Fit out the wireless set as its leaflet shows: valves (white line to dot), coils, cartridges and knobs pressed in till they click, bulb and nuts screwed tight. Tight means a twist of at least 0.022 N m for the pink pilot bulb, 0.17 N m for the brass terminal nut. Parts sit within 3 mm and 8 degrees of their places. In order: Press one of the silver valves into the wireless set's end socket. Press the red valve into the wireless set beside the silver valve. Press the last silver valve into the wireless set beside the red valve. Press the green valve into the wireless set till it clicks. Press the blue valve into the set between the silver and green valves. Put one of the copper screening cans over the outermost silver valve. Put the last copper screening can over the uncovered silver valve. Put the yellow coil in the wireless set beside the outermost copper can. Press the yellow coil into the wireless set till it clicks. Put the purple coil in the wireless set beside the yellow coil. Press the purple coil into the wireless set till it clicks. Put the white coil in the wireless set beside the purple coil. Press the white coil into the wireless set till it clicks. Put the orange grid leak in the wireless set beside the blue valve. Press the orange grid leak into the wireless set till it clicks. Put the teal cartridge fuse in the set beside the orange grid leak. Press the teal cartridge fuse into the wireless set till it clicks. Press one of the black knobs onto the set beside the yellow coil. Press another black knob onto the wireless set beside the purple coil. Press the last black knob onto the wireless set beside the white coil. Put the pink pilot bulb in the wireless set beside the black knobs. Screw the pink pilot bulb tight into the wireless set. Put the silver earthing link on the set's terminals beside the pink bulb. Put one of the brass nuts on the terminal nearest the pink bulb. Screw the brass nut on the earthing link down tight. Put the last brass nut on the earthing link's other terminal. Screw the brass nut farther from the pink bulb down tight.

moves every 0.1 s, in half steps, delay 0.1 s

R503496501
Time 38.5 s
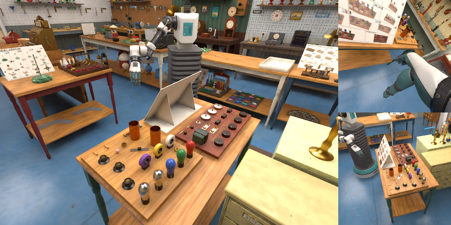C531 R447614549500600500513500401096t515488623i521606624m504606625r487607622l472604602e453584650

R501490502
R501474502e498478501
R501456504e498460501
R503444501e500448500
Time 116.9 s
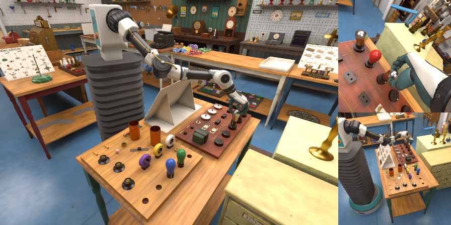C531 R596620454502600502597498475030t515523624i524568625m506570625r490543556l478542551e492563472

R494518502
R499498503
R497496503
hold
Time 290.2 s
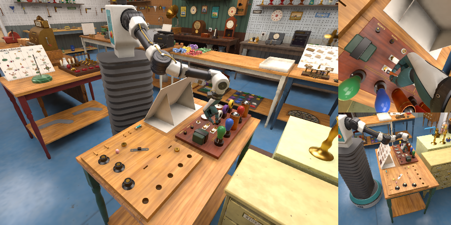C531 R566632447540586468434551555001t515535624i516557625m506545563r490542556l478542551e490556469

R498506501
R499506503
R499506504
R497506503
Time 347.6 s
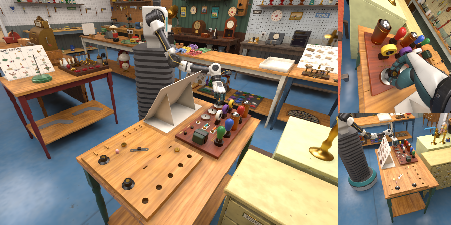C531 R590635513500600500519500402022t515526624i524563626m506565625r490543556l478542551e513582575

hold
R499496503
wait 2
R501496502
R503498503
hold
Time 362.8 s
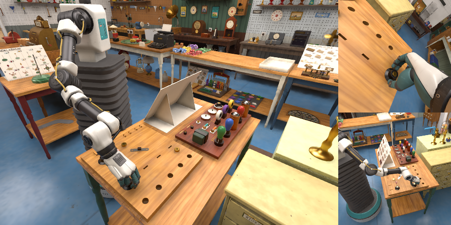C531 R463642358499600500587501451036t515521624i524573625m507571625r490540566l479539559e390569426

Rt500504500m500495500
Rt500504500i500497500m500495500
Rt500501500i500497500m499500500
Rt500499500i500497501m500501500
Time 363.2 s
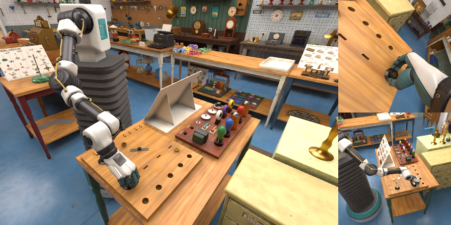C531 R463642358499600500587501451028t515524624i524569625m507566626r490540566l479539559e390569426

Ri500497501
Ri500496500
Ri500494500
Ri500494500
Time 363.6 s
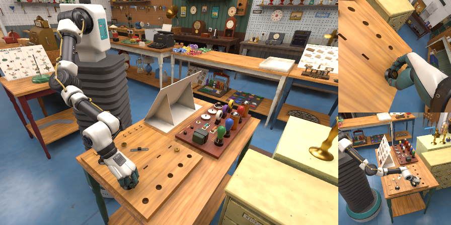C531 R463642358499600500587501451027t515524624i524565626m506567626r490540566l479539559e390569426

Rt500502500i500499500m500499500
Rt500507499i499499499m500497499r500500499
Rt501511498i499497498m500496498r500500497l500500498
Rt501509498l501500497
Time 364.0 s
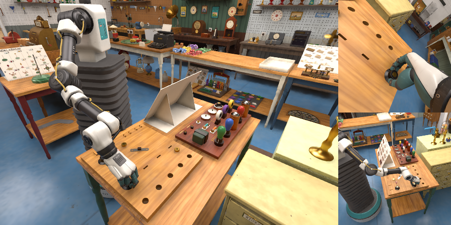C531 R463642358499600500587501451025t515524624i524562626m507566625r490540566l479539559e390569426

Rt501509498i499495498m500496498r500500497
Rr500500497l501501497
R499478504500498500500r500500497
R498446507500494500500m499496499r500500497l500500498
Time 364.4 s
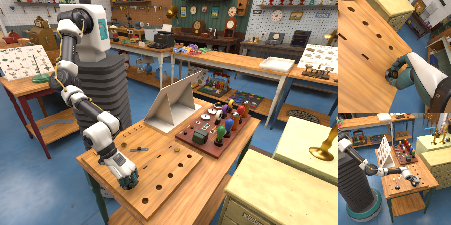C531 R463642358499600500587501451023t515526624i523562625m507565624r490540562l480539556e390569426

R498424513500486500500i500495499r500500497l500500498
R497426524500474500500t501510498l500500498
R499442530500464500500t501511498i499494499m500495499r500501498l500501498
R500458532500460500500t501512497i499493498m500494498
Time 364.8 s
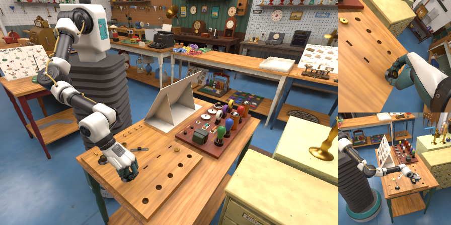C531 R463631360499600500592500460023t515526624i524562625m506565625r491540559l479539553e382563420

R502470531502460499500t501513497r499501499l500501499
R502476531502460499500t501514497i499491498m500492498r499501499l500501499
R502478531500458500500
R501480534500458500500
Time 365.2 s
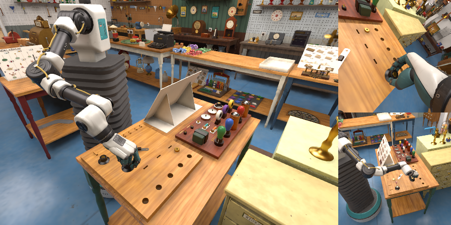C531 R463625366500600500599500486022t515526624i524562625m506565625r490541557l479541551e378556416

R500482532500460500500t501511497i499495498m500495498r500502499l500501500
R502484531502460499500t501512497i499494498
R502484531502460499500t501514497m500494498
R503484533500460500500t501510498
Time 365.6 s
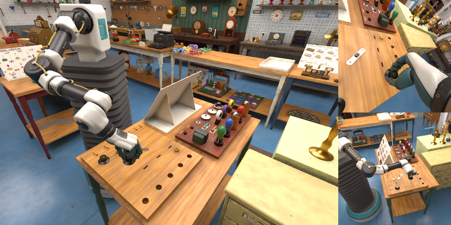C531 R463622371500600499599500515019t515528624i524559625m506564625r490543556l478542551e380553415

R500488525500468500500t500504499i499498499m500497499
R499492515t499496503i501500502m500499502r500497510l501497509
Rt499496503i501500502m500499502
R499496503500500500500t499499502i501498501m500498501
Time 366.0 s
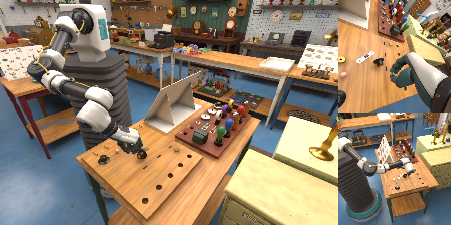C531 R464620376500600500594500535004t516537622i523555624m506558624r490542559l478541553e382553415

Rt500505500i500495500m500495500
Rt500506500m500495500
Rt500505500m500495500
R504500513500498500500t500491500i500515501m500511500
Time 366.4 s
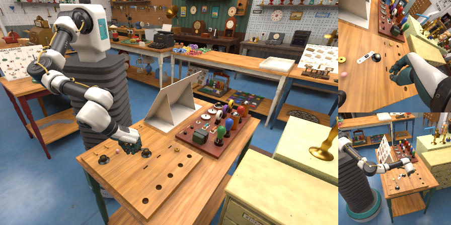C531 R464620376500600500593500536000t515538624i524552626m506554625r490540566l479539560e382553415

R516510537500490500500t500478500i500524500m500524500
R527520563500482500500t500478500i500520500
R536526577500478500500i500514499m500513500
R537526578500478500500m500505500
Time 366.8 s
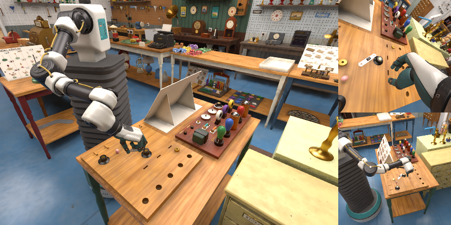C531 R467623382500600500591500541035t515522625i524571626m506573625r490540566l479539560e384557417

R534522571500480500500
R528520560498484501500
R522514546500488500500
R513510534500492500500
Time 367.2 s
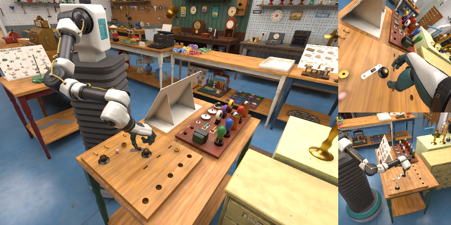C531 R474628396500600500584500554047t515516625i524578626m506578625r490540566l479539560e389566423

R506502517500496500500
hold
R499496503
hold
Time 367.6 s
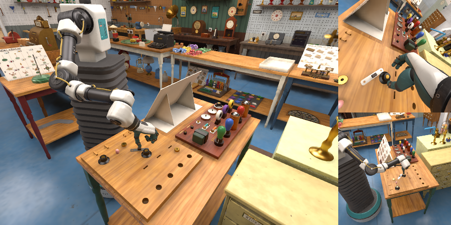C531 R476630400500600500582500557047t515516625i524578626m506578625r490540566l479539560e391568425

hold
hold
R499516503
R498536501
R498546501500498500500
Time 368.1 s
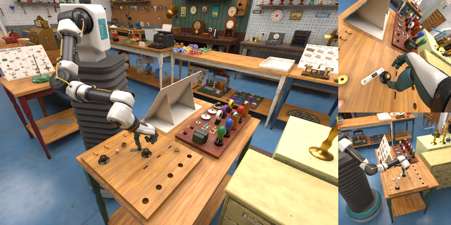C531 R476632400500600500582500557047t515516625i524578626m506578625r490540566l479539560e391569426

R500542500
R501534502
R499526503
R498512501
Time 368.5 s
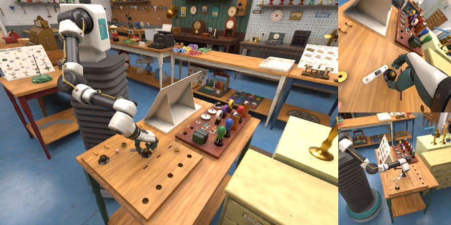C531 R476641400500600500582500557047t515516625i524578626m506578625r490540566l479539560e396572429

hold
R499498503
hold
hold
hold
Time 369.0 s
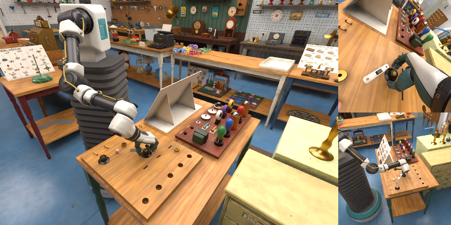C531 R475643399500600500582500557047t515516625i524578626m506578625r490540566l479539560e397572430

Rt500507500i499494500m500495500
hold
Rt500507500i500494500m500495500
Rt500505500i500494500m500495500
Rt500505500i500494500m500495500
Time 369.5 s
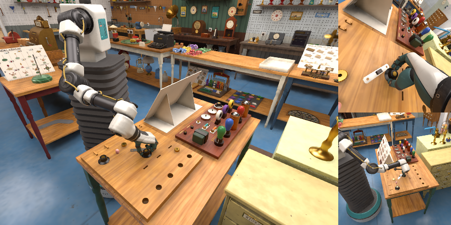C531 R475643399500600500582500557034t515523625i523572626m506573625r490540566l479539560e397572430

Rt500505500i500494500m500495500
Rt500505500i500494500m500495500
Rt500501499i500498499m500499499
Rt500507498i499497499m500497499r500500499l500500499
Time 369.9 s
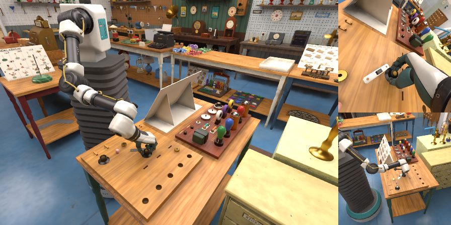C531 R476642399500600500582500557025t515527625i524566626m506568626r490540566l479539560e397572430

Rt501513496i499495498m500495498r500500497l500500497
Rt501516496i499493498m500494498l501500497
Rm500493497r500500497
R499490503i499493498r500500497l501501497
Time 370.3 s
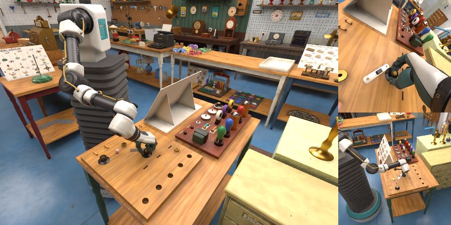C531 R475643399500600500582500557023t515528624i524565625m506567625r490540563l479539557e397572430

R497464499500496500500
R494440489500492500500r500500497l500500498
R486442471498480501500r500501497l500500498
R472464459501468502500
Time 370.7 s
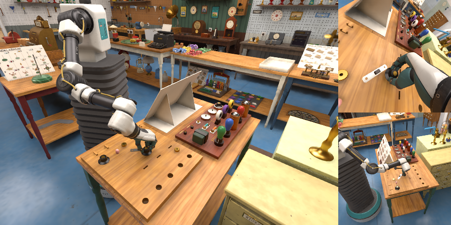C531 R475637398500600500580500559023t515528624i524565625m507567625r490540560l479540555e395570428

R442480458501464502500
R417486467500466500500r500501498l500501498
R404488473500470500500
R416490482500478500500
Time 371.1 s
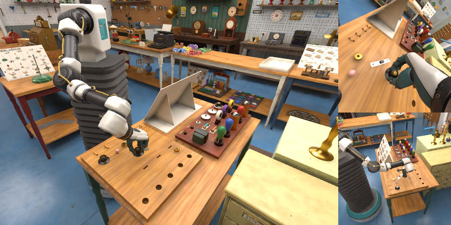C531 R465632390500600500565501576023t515528624i524565625m507567625r490541558l479540552e395564423

R447492492500488500500r499501499l500501499
R479494501
hold
R501496504501500502500
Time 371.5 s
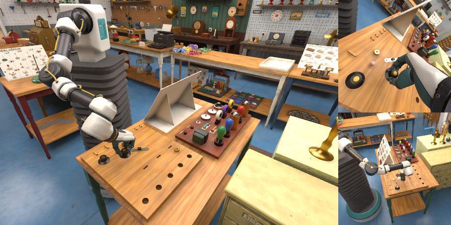C531 R453631387500600500557500582023t515528624i524565625m507567625r490542556l478541551e388560419

hold
hold
R499496503
B502502504
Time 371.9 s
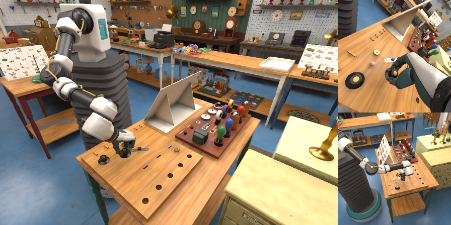C531 R454631387499600500557500582023t515528624i524565625m507567625r490542556l478542551e388560419

B509509517
B518518535
B526526549
B531532559
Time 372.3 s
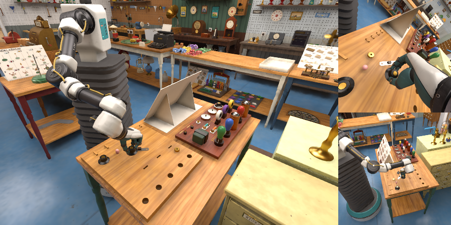C531 R464631394500600500552500585023t515528624i524565625m507567625r490542556l478542551e399560422

B533534563
B532533562
B527528552
B520521540
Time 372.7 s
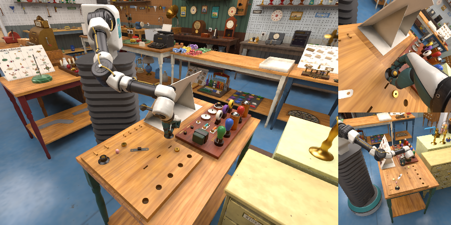C531 R506631424499600499536501593023t515528624i524565625m507567625r490542556l478542551e434560439

B511511522
B506504511
B510505516
B520510532
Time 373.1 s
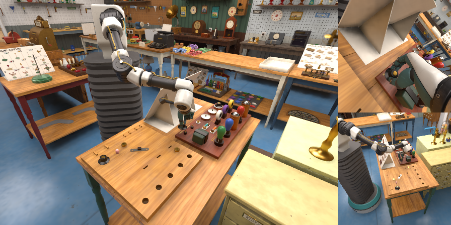C531 R520631439499600499528501596023t515528624i524565625m507567625r490542556l478542551e449560448

B530515547
B537519557
B541521563
B540521562
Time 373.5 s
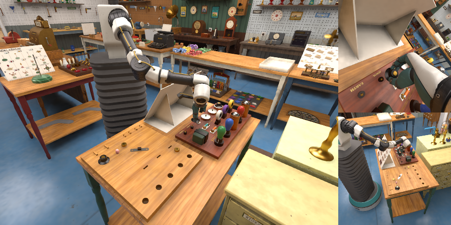C531 R545631461500600500515500599023t515528624i524565625m507567625r490542556l478542551e473561462

B535518555
B526514542
B517509527
Rt502514496r500501500 B507503511
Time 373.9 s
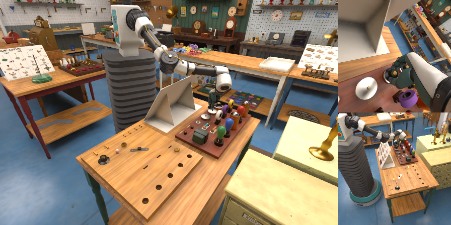C531 R573632497499600499499501600023t515528624i524565625m507567625r490542556l478542551e501560484

hold
hold
hold
hold
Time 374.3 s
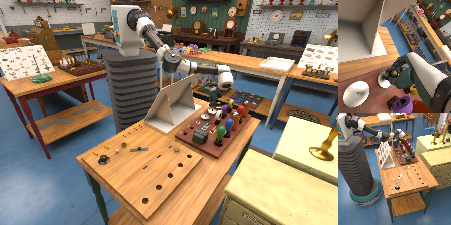C531 R575631499500600500497500600023t516528624i524565625m507567625r490543556l478542551e504560487

hold
hold
hold
hold
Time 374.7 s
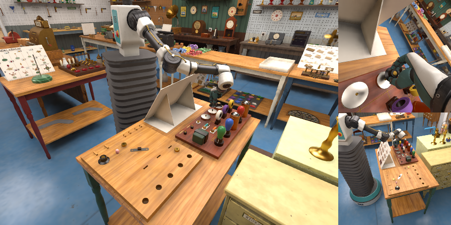C531 R575631500500600499497501600023t516528624i524565625m507567625r490543556l478542551e504560487

hold
hold
R496496493
R492498484500502500500
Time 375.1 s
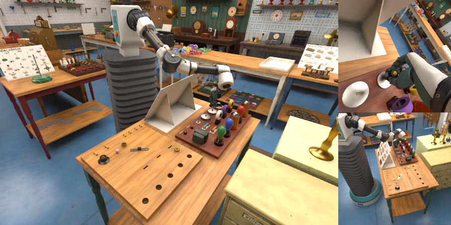C531 R575631500500600500497500600023t516528624i524565625m507567625r490543556l478542551e504560487

R493498479
R494498483501502497500
hold
hold
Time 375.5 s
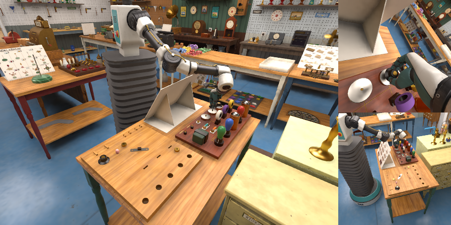C531 R575632496500600500498500600023t516528624i524565625m507567625r490543556l478542551e504559486

R497496503
hold
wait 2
R498500501
R499504503
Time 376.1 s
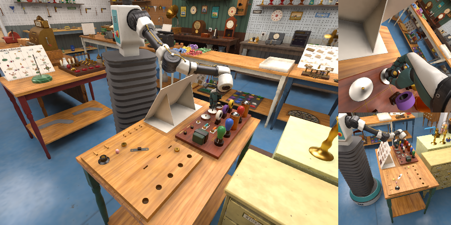C531 R574632496500600500498500600023t516528624i524565625m507567625r490543556l478542551e504559485

R497506505
R499506504
R499506503
R499506503
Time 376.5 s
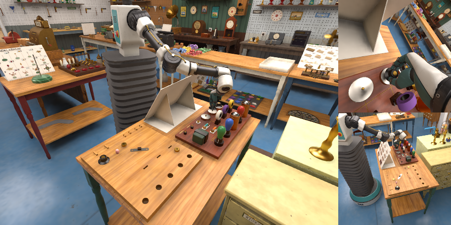C531 R575634496500600500498500600023t516528624i524565625m507567625r490543556l478542551e504560487

R497506503
R497506503
R496504501
R498504501
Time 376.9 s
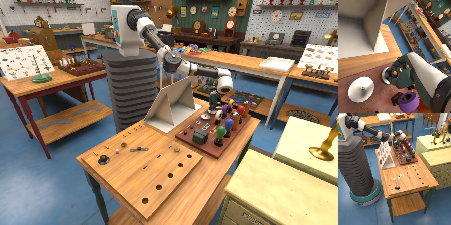C531 R575636496500600500498500600023t516528624i524565625m507567625r490543556l478542551e505561488

R498504501
R497504503
R497504503
R497504503t500514496m499494498
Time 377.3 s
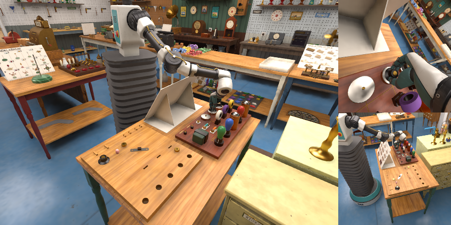C531 R575637496500600500498500600023t516528624i524565625m507567625r490543556l478542551e506562490

R496504501
R496504501
hold
hold
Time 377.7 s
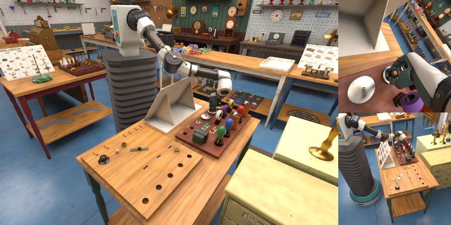C531 R575639496501600500498500600022t515529624i524565625m506567625r490543556l478542551e507562491

Rt501517495i499492498m500493498
R496506501t501519494i499491497m500492498
R496510501i499490497m500491498
R496514501t501519494
